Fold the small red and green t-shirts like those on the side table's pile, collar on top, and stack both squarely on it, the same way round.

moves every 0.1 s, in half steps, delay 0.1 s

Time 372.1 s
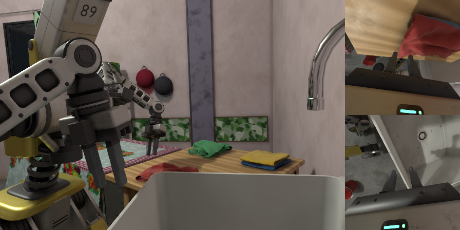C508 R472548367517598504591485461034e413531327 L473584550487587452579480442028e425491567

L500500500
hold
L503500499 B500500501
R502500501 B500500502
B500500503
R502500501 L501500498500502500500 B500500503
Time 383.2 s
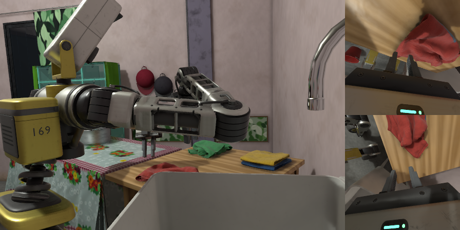C508 R514556483502599516570488571034e532528410 L471585545498591458595488470028e400542572

R493528517 L491502483509468505500
R493526517497500501500 L491502483509468505500
R493528517 L491504483509470505500
R494528518499500502500 L491504483507470504500
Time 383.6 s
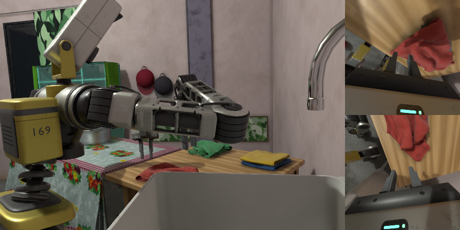C508 R512562487501599514570489570034e532530414 L469585541504594465600493493028e396542573

R493528517 L491504483507468504500
R493526517499500502500 L490502485509468505500
R494526518 L492502486510468503500
R494528518499500502500 L493502484510468503500
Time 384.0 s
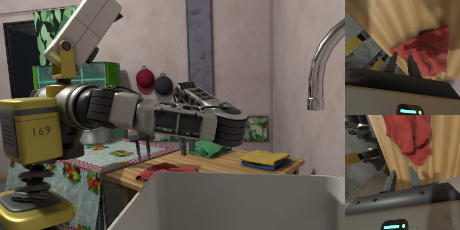C508 R511568491500599513570491570034e532533417 L467586538509596473599496516028e393543573

R494528515 L491504483509468505500
R493526517499502502500 L491504483509468505500
R493526517 L491504483509468505500
R493528517497500501500 L491502483507468504500
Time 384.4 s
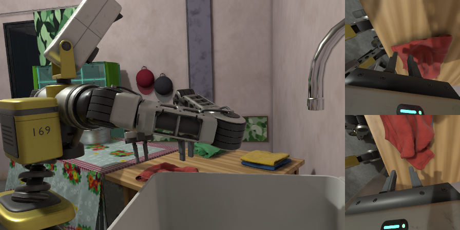C508 R510574495498599513571492570034e532536421 L465587534512598482592496539028e393543573

R493528517 L491502483507470504500
R494526518499500502500 L491504483509470505500
R495528516 L491504483509468505500
R494526515499500502500 L492502486509470505500
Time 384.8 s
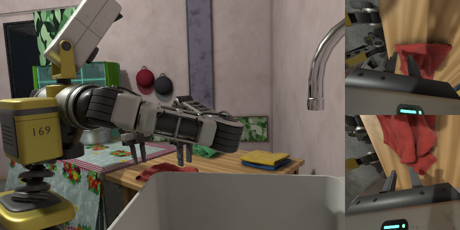C508 R508580498497599511571494570034e531539425 L463587531512599491580496559028e395544572

R495516509 L493500492505482503500
hold
R500500500
L500502500500500500500
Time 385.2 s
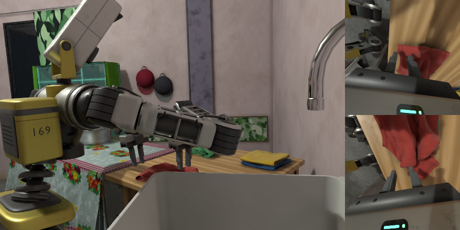C508 R507584500497599510571495570034e531541427 L462587529511599497571495570028e398545572

hold
R500500500
R501508498498500499500 L499504497499500502500
R501516498496500500500 L499510497
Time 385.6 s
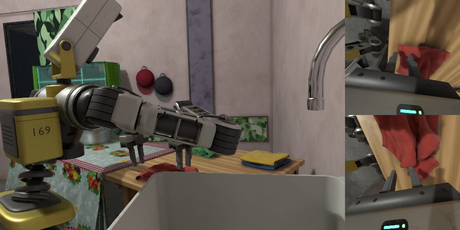C508 R507584500497599511571495570034e531541427 L462588529511599497571495570028e398545571

R501518498 L497514498501500503500
R501518498496500502500 L497512498501500503500
R499520497495500501500 L498512496500500504500
R499522497 L499512497
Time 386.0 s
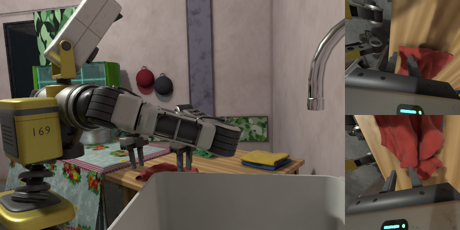C508 R508588500496600507571498570034e530542427 L461590528508600497571496570028e398546571

R501522498496500500500 L498512499499500502500
R501520498 L498510499499500502500e500498500
R500522500497500501500 L498512499e503498499
R500526500 L499512497501500503500
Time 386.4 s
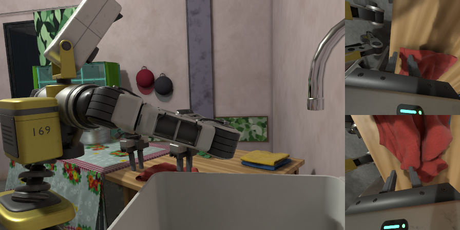C508 R507593500496600505571500570034e530544428 L461593528506600496571498570028e398547571

R500528500 L499510497500500504500
R500528500 L500510500
R500522500 L500510500
R500514500500500500490 L500510500
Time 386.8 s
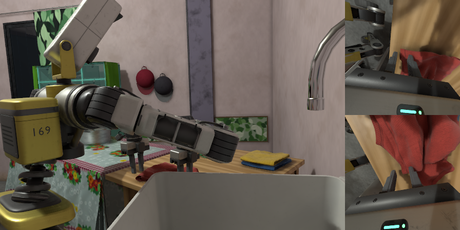C508 R508599499496600504571500570034e529546428 L461595527504600496571500570028e399547570

R501506503 L500510500
R501502503500500500491 L500510500
R502500501 L500510500
R502500501500500500493 L500510500
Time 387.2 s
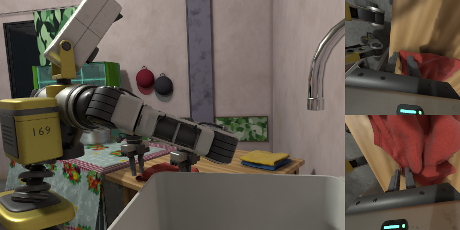C508 R508600500496600504571500570015e528547428 L461597527504600496571500570028e399548570

L500508500
R502500501500500500497 L500508500
R502500501 L500508500
L500508500
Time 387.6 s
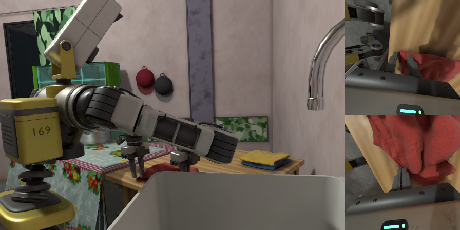C508 R508600500496600504571501570002e528547428 L461599527504600496571500570028e399549570

L500510500
L500508500
L500504500
L500502500
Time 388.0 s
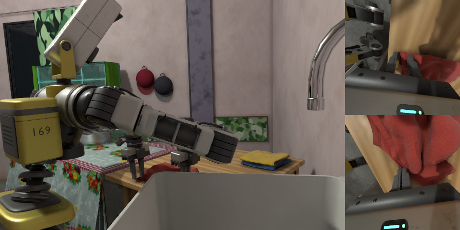C508 R508600500496600504571500570002e528547428 L461601527504600496571500570028e398550569

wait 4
L500502500
hold
L500504500
L500506500
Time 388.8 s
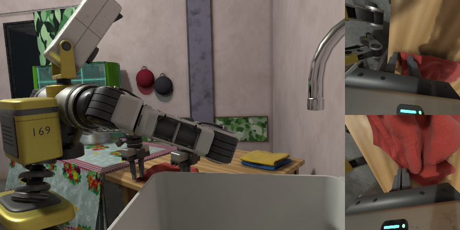C508 R508600500496600504571500570002e528547428 L461601527504600496571500570028e398550569

L500506500
L500504500
L500504500
hold
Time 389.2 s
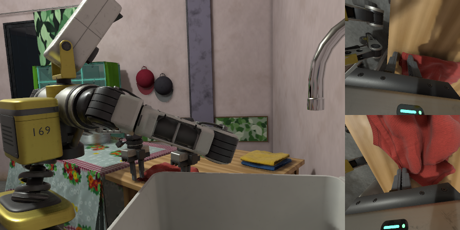C508 R508600500496600504571500570002e528547428 L461602527504600496571500570028e398550569

hold
L498504499
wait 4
L499504502
L501504503
L502504504499500502496
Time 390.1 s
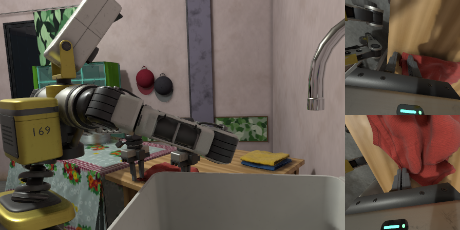C508 R508600500496600504571500570002e528547428 L461603527505600496571499570028e398550569

hold
L502504501499500502497
L502504504
L502504504500498500497
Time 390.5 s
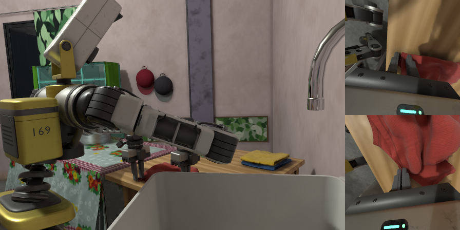C508 R508600500496600504571500570002e528547428 L461603528504600496571500570021e398550569

L502504504
L502504504499500502497
L506506506
L506506506500500500493
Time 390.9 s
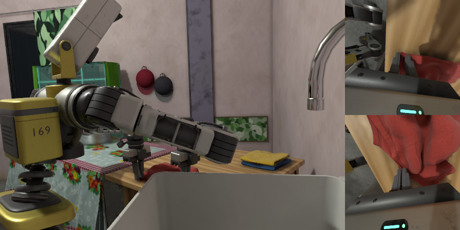C508 R508600500496600504571500570002e528547428 L462603528504600495571500570014e398550569

L504504505500500500493
L499504502500500500495
hold
hold
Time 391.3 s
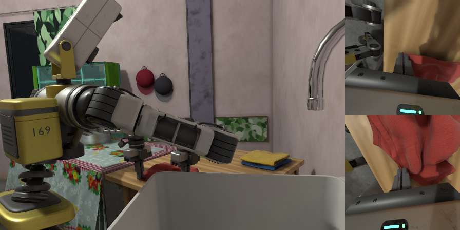C508 R508600500496600504571500570002e528547428 L463603529505600496571500570002e398550569

L500506500
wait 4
R500488500501500498500 L499492502502500501500
R502476501504500498500 L501480503503500499500
R502468504505500496500 L503468502504500498500
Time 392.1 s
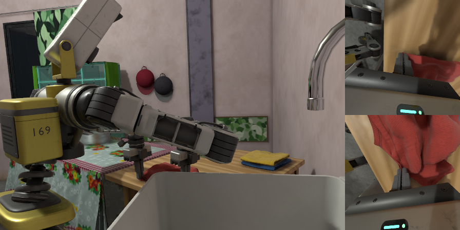C508 R508597500497600505571499570002e529546428 L463601529505600497571499570002e399549569

R502466504 L504464505504500498500
R506464506502500497500 L508460507503500495500
R509462508505500496500 L509458508503500495500
R511460509505500496500 L512456511505498496500
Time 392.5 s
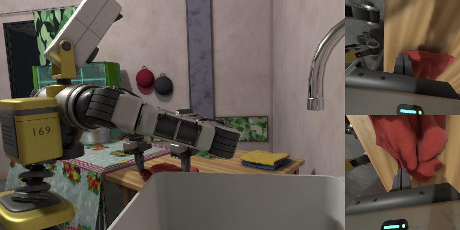C508 R509591501499600507571496570002e530544428 L464594530508600499571495570002e400547570

R514458512505500496500 L517454514506500494500
R516456516505500496500 L520452518506500494500
R521456519506500494500 L523452520506500494500
R526458522506500494500 L529452526506500494500
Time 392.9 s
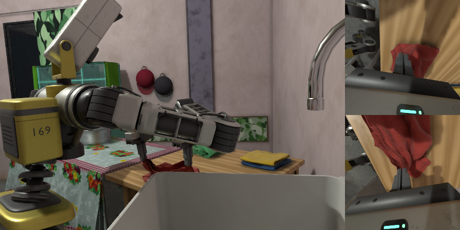C508 R512581504502599511571491570002e531540430 L468583534512599503570489570002e402542572

R529458526506500494500 L533454531506500494500
R531460530506500494500 L537456535506500494500
R536462534507500492500 L542458540507500492500
R541464537507500492500 L547460543507500492500
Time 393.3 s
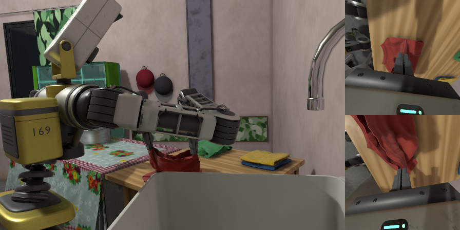C508 R519572510507599515570485569002e532536433 L475573541516598507570484569002e405537572

R539470536506500494500 L546466540507500492500
R525482524505500496500 L529480526
L510494510
L502498501501500498500
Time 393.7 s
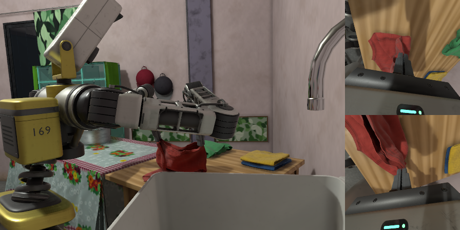C508 R526567516510598519569479569002e532532437 L483568548520597510569479569002e409532572

R501502498
hold
hold
hold
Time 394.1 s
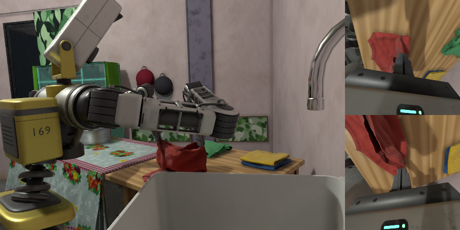C508 R526567516511598519569479569002e532532437 L483567548521597510569478569002e409532572

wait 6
R522492517502500497500 L524490523502500497500
R544484537506500494500 L548482544506500494500
R555484545506500494500 L559482555507500492500
R555490545507500492500 L560486556508500491500
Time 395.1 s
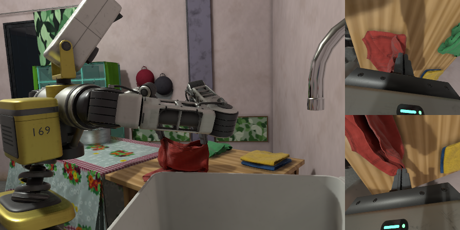C508 R530566520512597520569477568002e531531439 L488566552522597512569476568002e411531571

R555496545508500493500 L560492556508500491500
R555502545509500492500 L560502556508500491500e528488488
R555510545508500491500 L559510555509500492500
R553516544507500492500 L557514554509500492500
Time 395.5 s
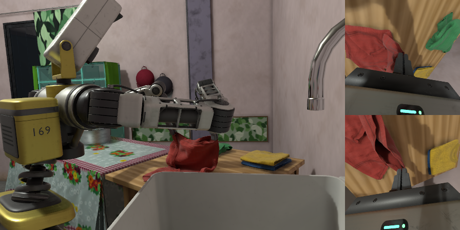C508 R542565529517595525568470567002e530529446 L501564564528595516567468567002e417528569

R550522541508500493500 L554522550507500492500
R548526537508500493500 L553526549507500492500
R543532534507500492500 L548532544508500491500
R539534532507500492500 L544536539508500491500
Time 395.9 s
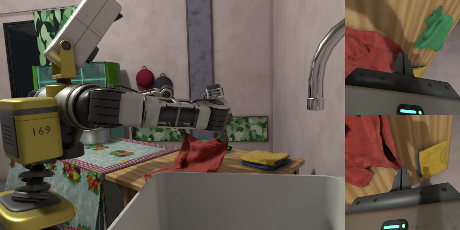C508 R553569538521593530566464565002e528530452 L513568575533592521565462565002e424529564

R534538529506500494500 L540540535507500492500
R531540527506500494500 L535542532507500492500
R527542525506500494500 L531546527507500492500
R522542522506500494500 L525546524506500494500
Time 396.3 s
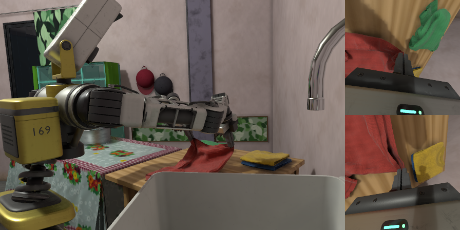C508 R561577545526591534565458564002e525533458 L522576583538589526563455563002e429531559

R518542517506500494500 L521544519506500494500
R515540513506500494500 L516544516506500494500
R512540511506500494500 L514544512506500494500
R509538508505500496500 L511542509506500494500
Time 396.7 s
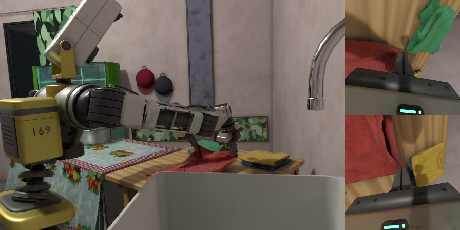C508 R565587549529588537563453562002e522536462 L526586587542586529561450561002e433535554

R506536506505500496500 L508538507505500496500
R504534505505500496500 L507536504503500495500
R503532502 L503534502503500495500
R502528501502500497500 L501528503
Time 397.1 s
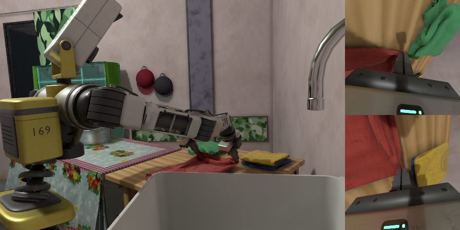C508 R567594550532586540561449560002e520540463 L528595589545584532559446559002e435539551

R499516502 L502516501501500498500
hold
R500500500 L500500500
hold
